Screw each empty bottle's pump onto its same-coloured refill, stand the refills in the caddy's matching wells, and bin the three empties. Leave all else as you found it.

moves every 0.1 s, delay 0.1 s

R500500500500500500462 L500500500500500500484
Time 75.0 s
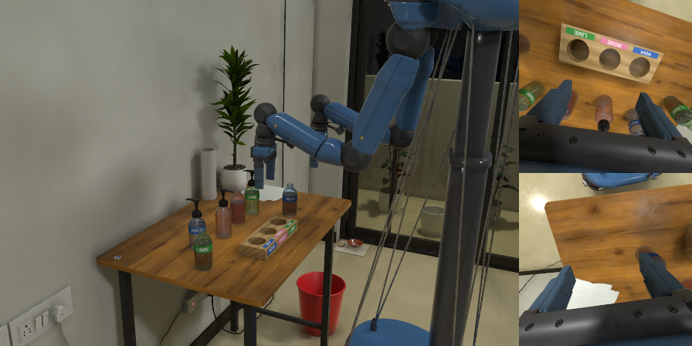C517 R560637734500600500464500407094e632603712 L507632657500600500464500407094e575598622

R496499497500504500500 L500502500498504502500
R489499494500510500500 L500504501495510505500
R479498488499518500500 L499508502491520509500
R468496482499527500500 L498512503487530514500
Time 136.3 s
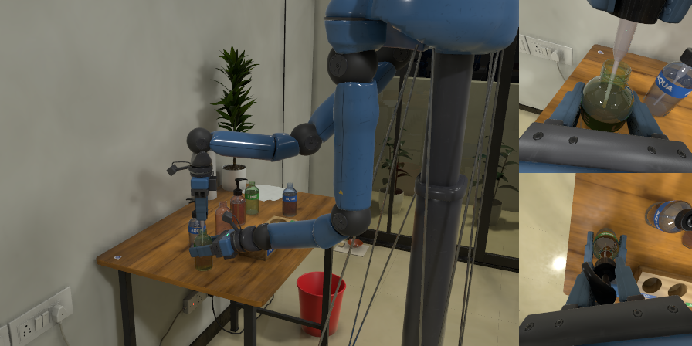C517 R460643606500600500501500600030e537586626 L454667608409529529530500595060e559614541

R500510500
R500506500
hold
hold
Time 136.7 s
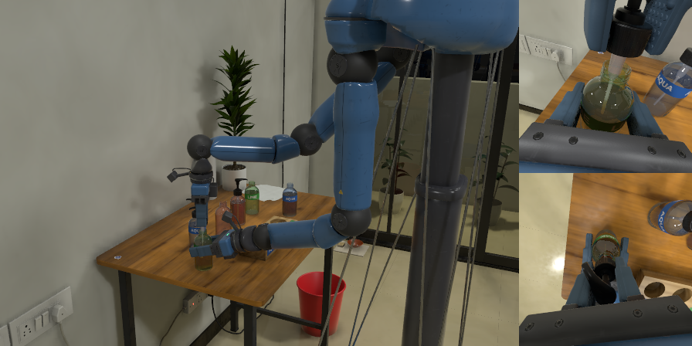C517 R460647606500600500501500600030e538587626 L454667608409529529530500595060e559614541

R500500500
hold
hold
hold
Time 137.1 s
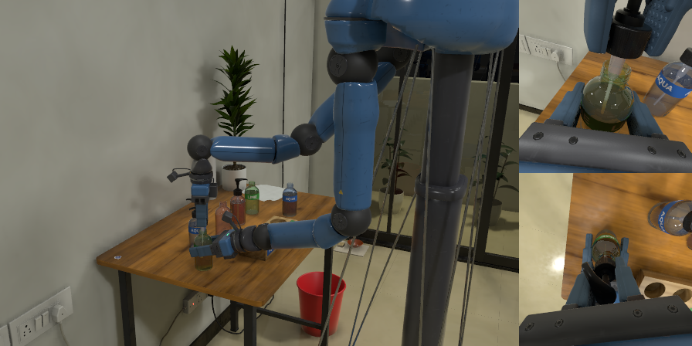C517 R460647606500600500501500600030e538587626 L454667608409529529530500595060e559614541

R500501500
R501502500
R501505501
R501507501
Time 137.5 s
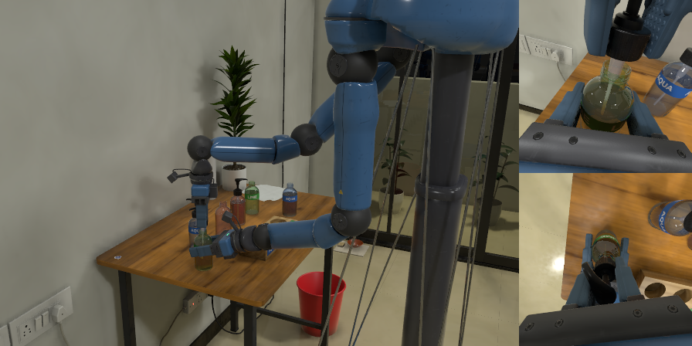C517 R461648606500600500501500600030e538587626 L454667608409529529530500595060e559614541

R500508500
R500508500
R500506500
R500504500
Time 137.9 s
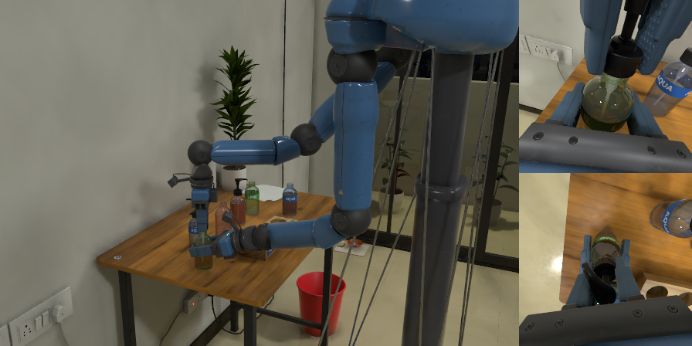C517 R461652606500600500501500600030e538587626 L454667608409529529530500595060e559614541

hold
hold
hold
R500503500
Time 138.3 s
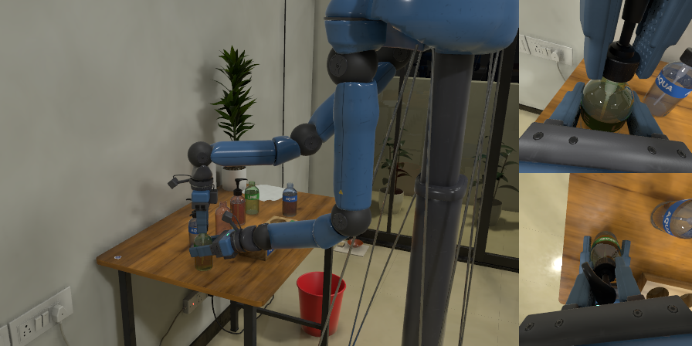C517 R461652606500600500501500600030e538587626 L454667608409529529530500595060e559614541

R500506500500504500500
R500504500500525500500
R500502500500546500500
R500502500500556500500
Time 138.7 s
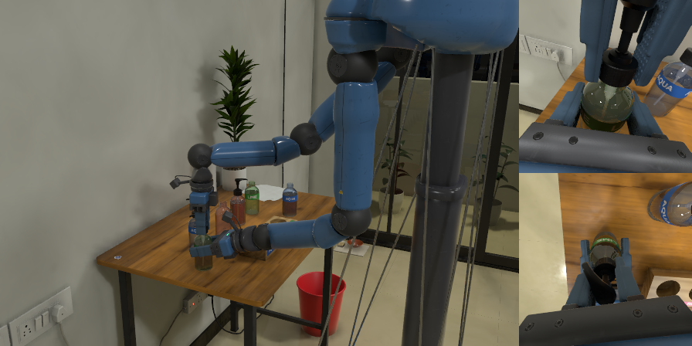C517 R461653606500600500527500596030e537586626 L454667608409529529530500595060e559614541

R500502500500558500500
R500502500500558500500
R500502500500559500500
R500502500500558500500
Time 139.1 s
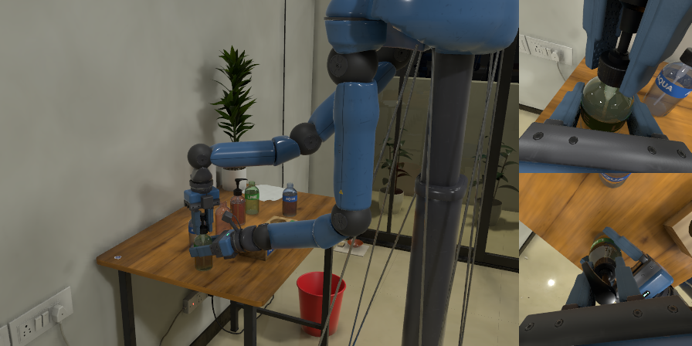C517 R460654606500600500595500531030e537586626 L454667608409529529530500595060e559614541

R501502500500558500500
R501502500500559500500
R500502500500559500500
R500502500500559500500
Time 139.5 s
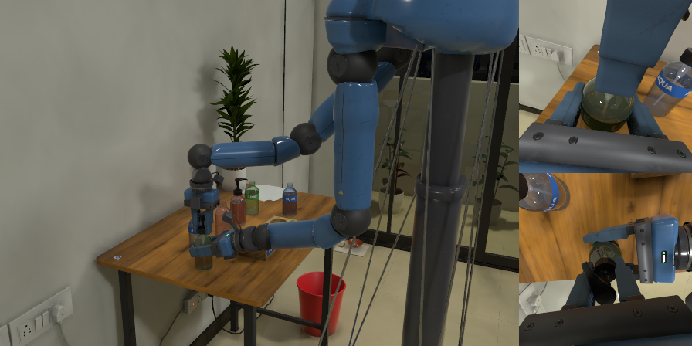C517 R460654606500600500590500456030e537586626 L454667608409529529530500595060e559614541

R501502500500558500500
R501502500500558500500
R501502500500558500500
R501502500500558500500
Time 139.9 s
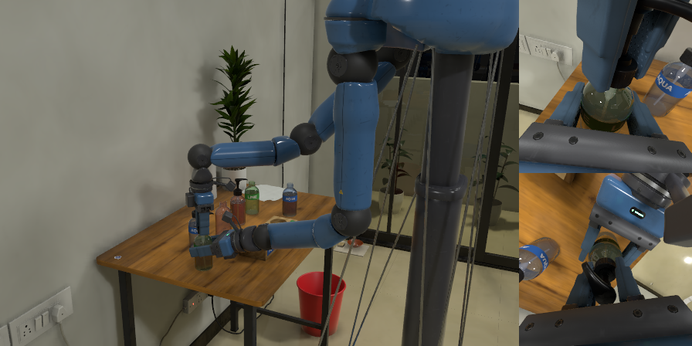C517 R460654606500600500523500403030e537586626 L454667608409529529530500595060e559614541

R501502500500559500500
R501502500500559500500 L500500500
R501502500500558500500
R501502500500559500500
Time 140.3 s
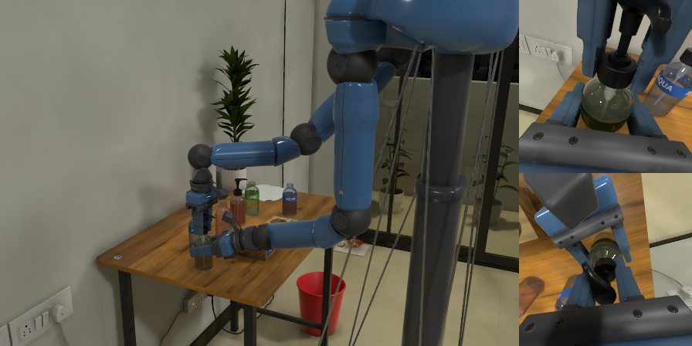C517 R460654606500600500439500420030e537586626 L454667608409529529530500595060e559614541

R501502500500559500500
R501502500500558500500
R501502500500558500500
R500502500500559500500
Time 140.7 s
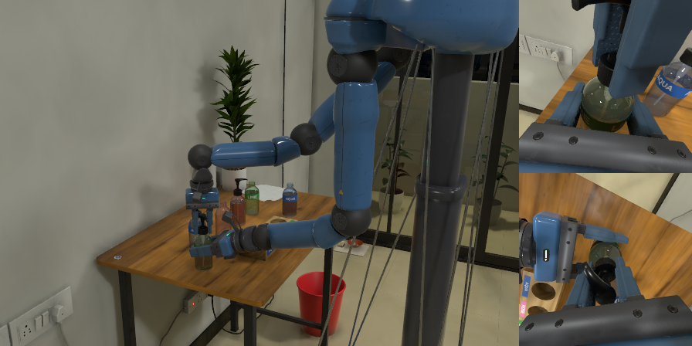C517 R461654606500600500400500507030e537586626 L454667608409529529530500595060e559614541

R500502500500558500500
R501502500500558500500
R501502500500555500500
R500502500500534500500
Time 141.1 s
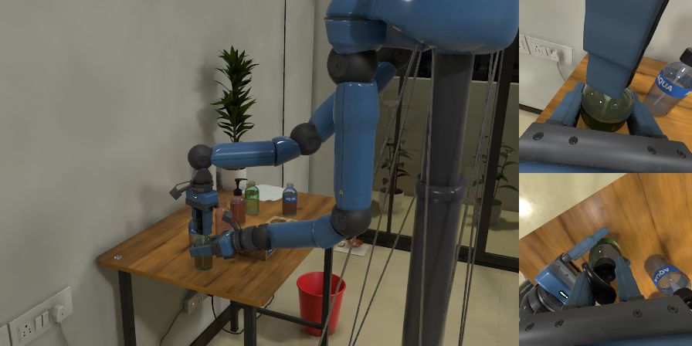C517 R461654606500600500433500574030e537586626 L454667608409529529530500595060e559614541

R500502500500512500500
hold
hold
R500500500
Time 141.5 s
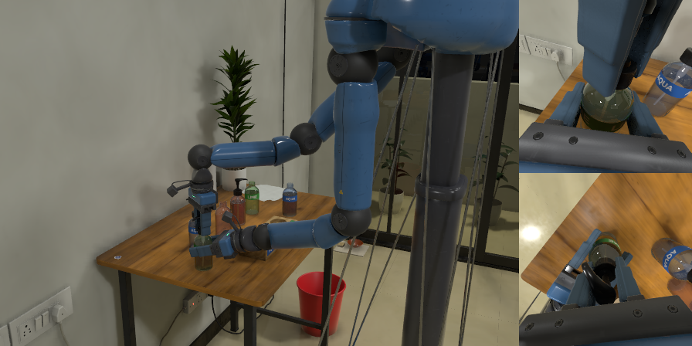C517 R461654606500600500450500586030e537586626 L454667608409529529530500595060e559614541

hold
hold
hold
R500500500500500500510
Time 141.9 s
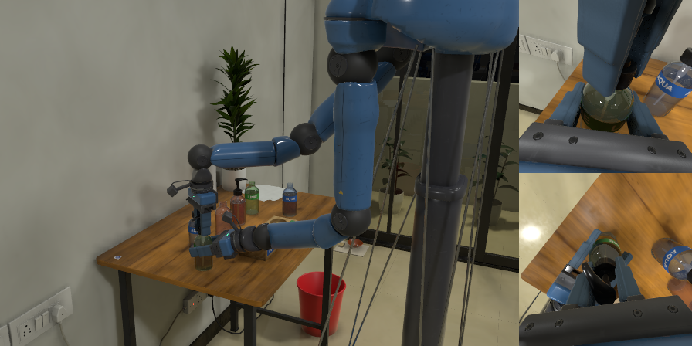C517 R461654606500600500449500586030e537586626 L454667608409529529530500595060e559614541

R500500500500500500509
hold
hold
hold
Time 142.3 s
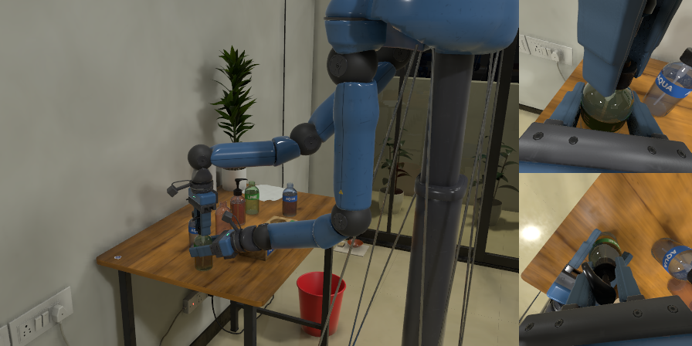C517 R461654606500600500449500586039e537586626 L454667608409529529530500595060e559614541

hold
hold
hold
R500500500500499500500
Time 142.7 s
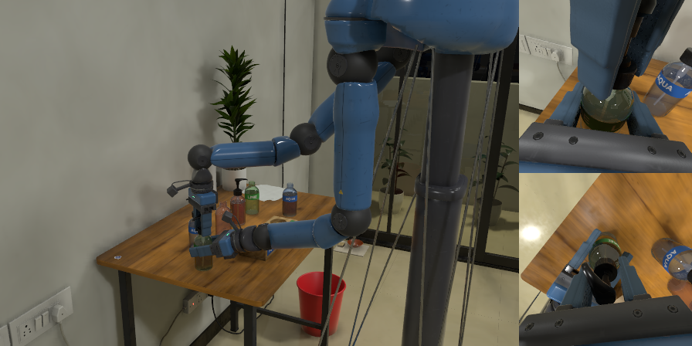C517 R461654606500600500449500586039e537586626 L454667608409529529530500595060e559614541

R500500500500482500500
R500501499500460500500
R500501499500449500500
R500500500500446500500
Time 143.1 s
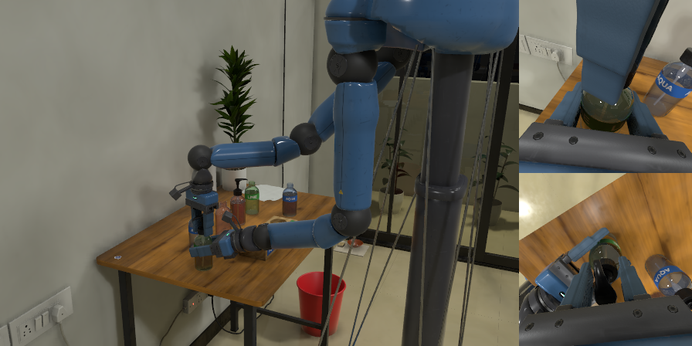C517 R461655606500600500420500560039e537586626 L454667608409529529530500595060e559614541

R500499500500446500500
R501500500500447500500
R501500500500446500500
R500500500500446500500
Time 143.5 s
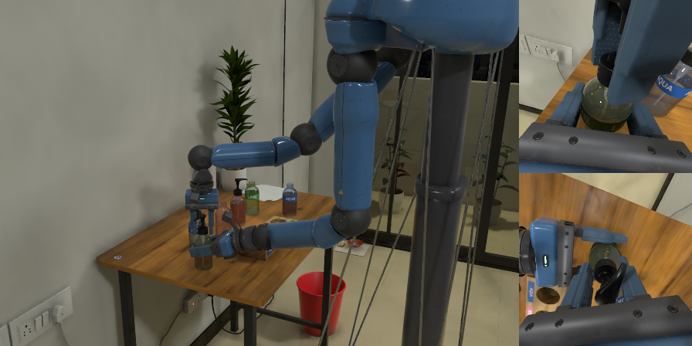C517 R461655606500600500402500483039e537586626 L454667608409529529530500595060e559614541

R500499500500446500500
R500499500500447500500
R500500500500447500500
R500500500501446500500
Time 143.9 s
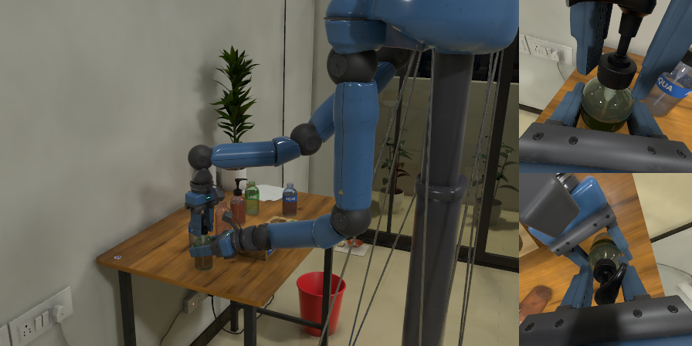C517 R460654606500600500454499411039e537586626 L454667608409529529530500595060e559614541

R500500500501446500500
R500500500500446500500
R500500500500447500500
R501499500500447500500
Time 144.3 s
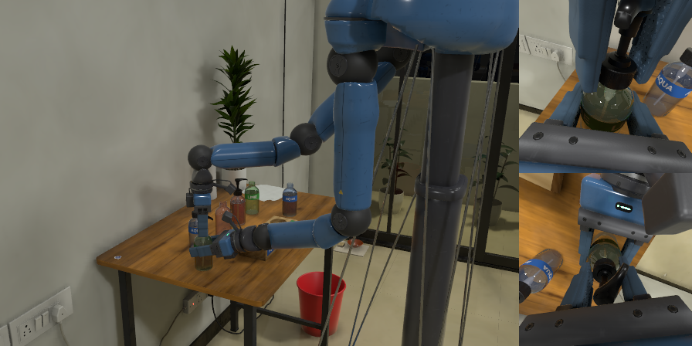C517 R460655606500600500534500406039e537586626 L454667608409529529530500595060e559614541

R501499500500446500500
R500500500500446500500
R500500500501446500500
R500500500501447500500
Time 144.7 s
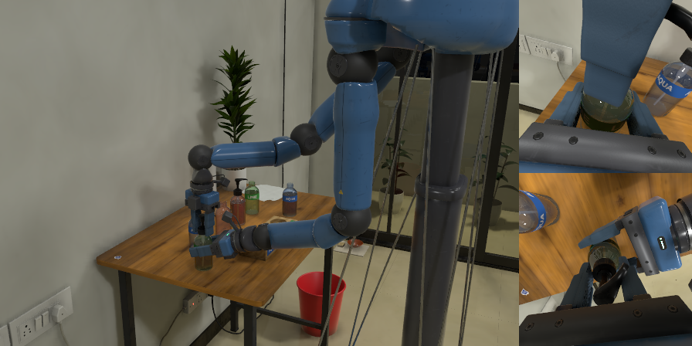C517 R461654606500600500587500451039e538587626 L454667608409529529530500595060e559614541

R500500500500446500500
R499499500500448500500
R500499500500465500500
R500500500500486500500
